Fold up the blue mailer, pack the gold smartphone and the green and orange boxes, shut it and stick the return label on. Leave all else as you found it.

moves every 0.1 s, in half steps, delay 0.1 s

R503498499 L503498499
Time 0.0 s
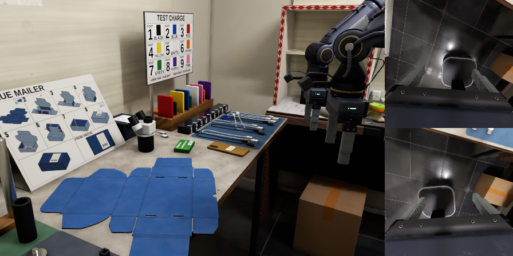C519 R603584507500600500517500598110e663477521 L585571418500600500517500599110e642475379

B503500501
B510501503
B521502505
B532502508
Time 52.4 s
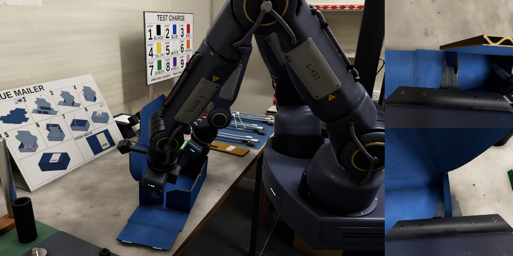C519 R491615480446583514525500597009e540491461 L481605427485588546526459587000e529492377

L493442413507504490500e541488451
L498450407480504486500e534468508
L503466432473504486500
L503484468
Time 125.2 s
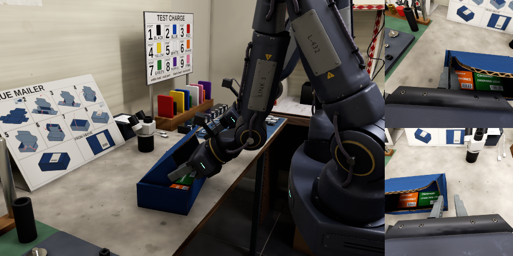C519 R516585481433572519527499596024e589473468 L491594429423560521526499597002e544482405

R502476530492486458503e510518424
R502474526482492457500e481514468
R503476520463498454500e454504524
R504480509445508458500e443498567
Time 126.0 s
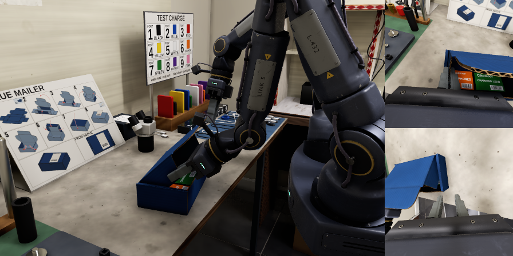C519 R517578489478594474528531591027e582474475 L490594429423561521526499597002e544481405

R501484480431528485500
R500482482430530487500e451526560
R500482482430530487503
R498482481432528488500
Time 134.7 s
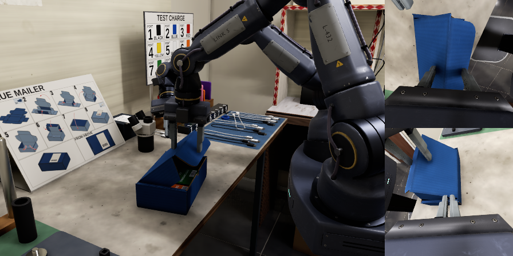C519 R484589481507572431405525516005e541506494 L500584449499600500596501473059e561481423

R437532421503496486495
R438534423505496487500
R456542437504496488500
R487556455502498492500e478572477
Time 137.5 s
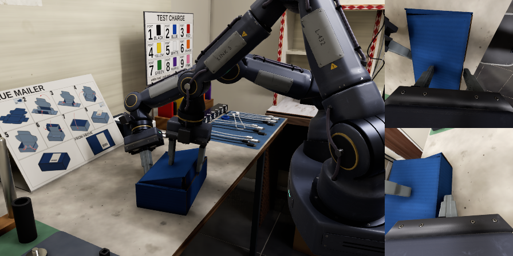C519 R473608458521573435408538513000e530531482 L499597448493600503596508472068e558484427

L508526497492500476500
L506518496497500485500
hold
hold
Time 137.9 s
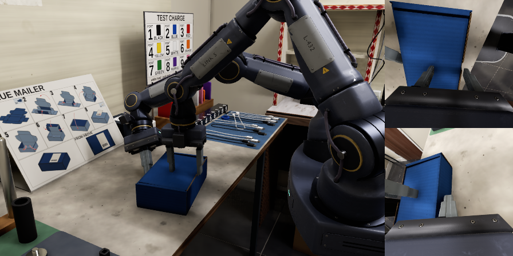C519 R473608458521573435408538513000e530531483 L499600448505600499596495472068e551488429

R485456503 L501466494
R472414510500502500500 L493430483500500496491
R474390520504508502500 L476426459505500498500e505472455
R484394532509516505510 L465450433507498499483
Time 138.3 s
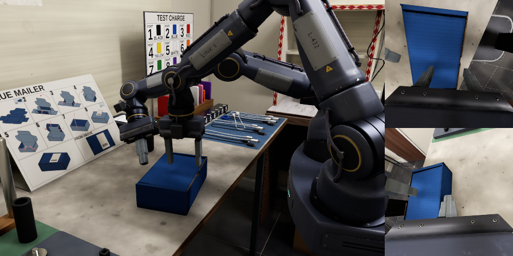C519 R469597459520573435409538514000e530529484 L498592446506600500596494472068e552485425

R487402561517532511509 L457466417510498498500
R490416589525550517513e556382495 L455470412512500499475
R493426606528558519500e565390488 L457474413513500502500
R493424615531560523519e566404484 L457474413513500502492
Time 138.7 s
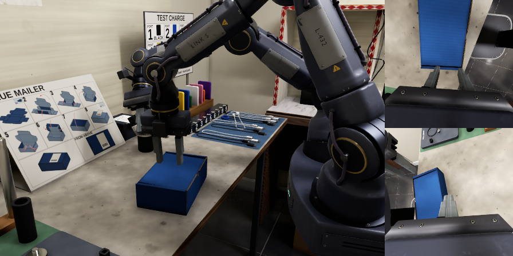C519 R466580471501581441412529537000e538511485 L490585431507600506596495472042e549481413

R492428613530558520500e563424483 L457474417511500501500
R494428618532560521509e557438477 L454474414511500501492
R498438623535558520500e549454471 L456474415511500501500
R502452632541556521500e539468464 L459476418511498501500
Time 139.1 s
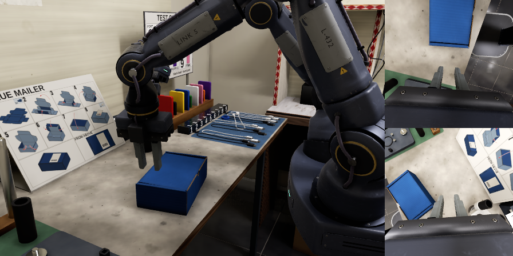C519 R464563499463589471439500579024e552493482 L479579411506599516596499472026e544480400

R511490632548544520500e518488460 L475484451
R518524633554534517500e499506457 L491494482503500499500
R523556626557522511500e482522464
R524572611556512509503e470532476
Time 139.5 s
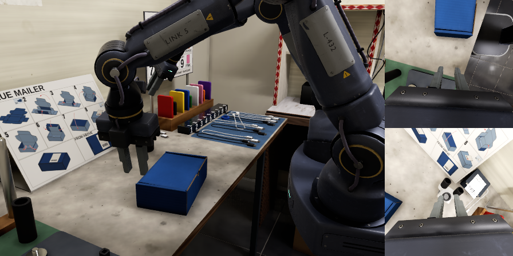C519 R466561523450586510465469588024e557489474 L475577402506598520596500472026e540482393

R527582606555508506500e462538487
R527582606555506506500
R518578597555494510500
R512574582552482513500e488508638
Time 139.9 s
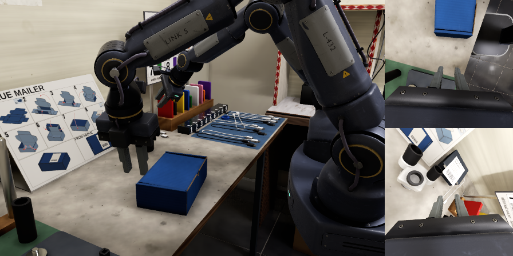C519 R471579548446569548474432569027e551495472 L475577402506598520596500472026e540482393

R500552554541468516500e511504672
R482528522531456518500e524514667
R470512501523446521500e530524652
R465506489518442518500e528534629
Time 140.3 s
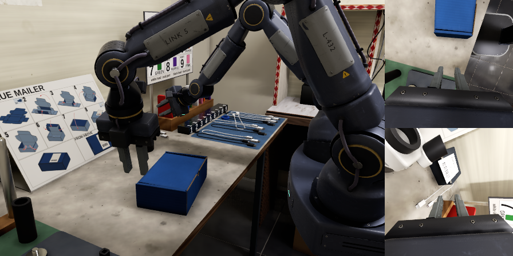C519 R470588558430550551471415543027e552496503 L475577402506598520596500472026e540482393

R458512485516442517500
R450520488514446516500
R442534495508462511500
R442540504504482505500
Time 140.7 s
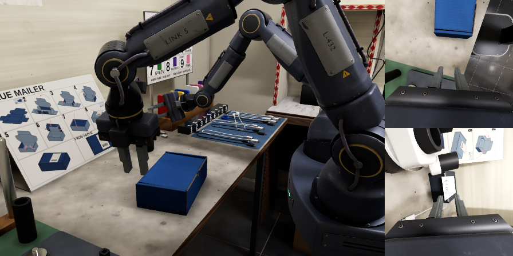C519 R461590556410535525469407520027e556505526 L475577402506598520596500472026e540482393

R458530503
R483514503500498500500
hold
hold
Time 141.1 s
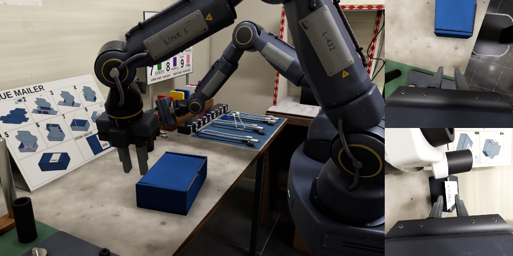C519 R453596557407533518470406516027e552514530 L475577402506598520596499472026e540482393

hold
hold
hold
R500500500 L501500498
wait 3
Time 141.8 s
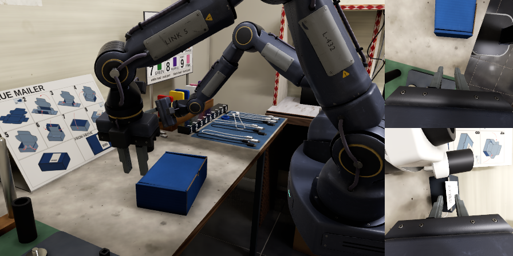C519 R453597557407533518469406516027e552515530 L475577402506598520596499472026e540482393

R487500503
R472502506
R467502508
R470502507
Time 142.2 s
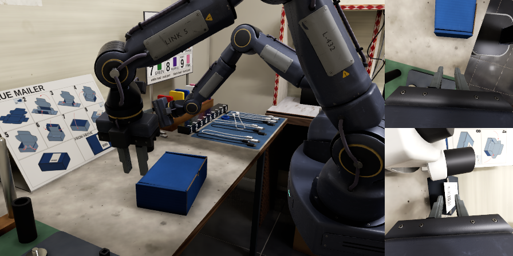C519 R449597558407533517469406516027e550517530 L475577402506598520596500472026e540482393

R481498506
hold
hold
R503498499500500500473
R501498498
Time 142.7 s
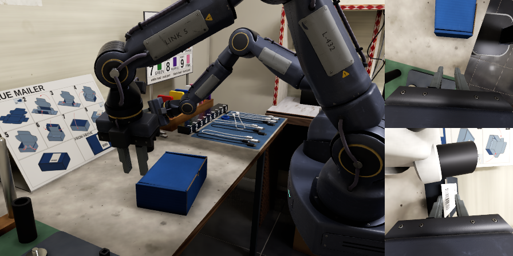C519 R445598559407533518469406516027e549520530 L475577402506598520596500472026e540482393

hold
hold
hold
hold
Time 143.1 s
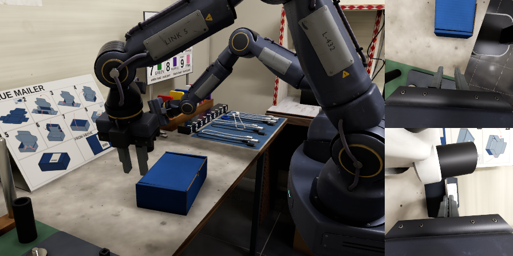C519 R445597559407533518470406516000e549520530 L475577402506598520596500472026e540482393

hold
hold
R515482497
R530462493
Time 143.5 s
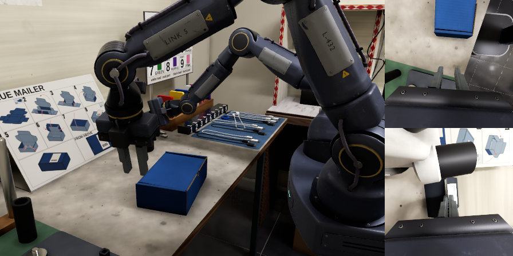C519 R445597559407533518470406516000e549520530 L474577402506598520596499472026e540482393

R544444489
R555444485
R576454474500498500500
R601466464498496499500
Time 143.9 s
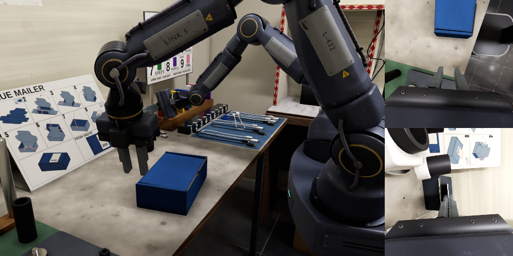C519 R455587556407533518469406516000e555509529 L475577402506598520596499472026e540482393

R614476457498494499500
R617480456
R616484454499496497500
R615482451499496497500
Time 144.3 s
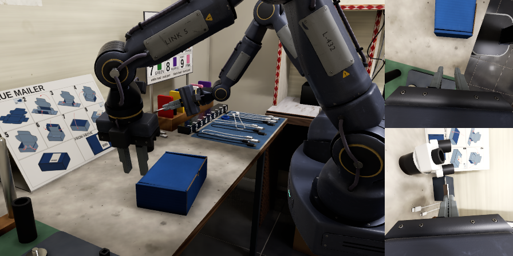C519 R475583549407534515469406516000e568495527 L475577402506598520596499472026e540482393

R606482442499494497500
R598484427499494497500
R571488406499494497500
R544492388499492497500
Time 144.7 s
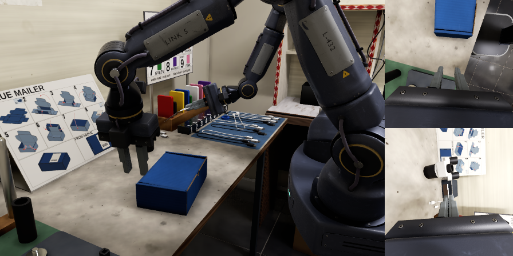C519 R500579535408536512466407515000e581486524 L475577402506598520596499472026e540482393

R516496380499492497500
R498498376498494499500
R489500376498494499500e458500458
R488500375499492497500e457502451
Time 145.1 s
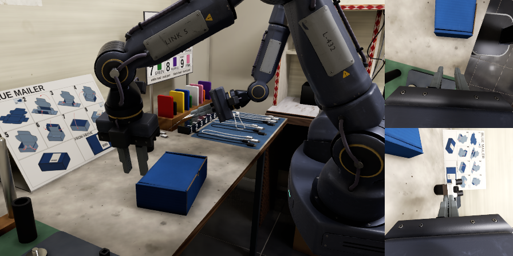C519 R502578509408538507464408515000e579482517 L475577402506598520596499472026e540482393

R487498376501492498500e456500441
R486500374501494498500e452502431
R486500374498494499500
R488500375498494499500
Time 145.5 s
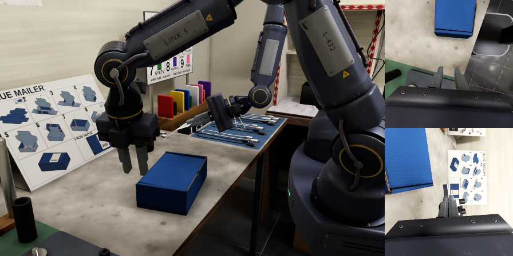C519 R499579483408539502462409513000e570482505 L475577402506598520596500472026e540482393

R488498379499494497500 L503498499
R487500381499494497500
R488514400498494499500
R491526430
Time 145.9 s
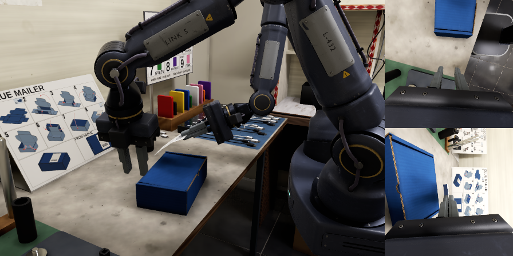C519 R496579458408540498460409512000e564483488 L475577402506598520596500472026e540482393

R494520463500498500500
hold
hold
hold
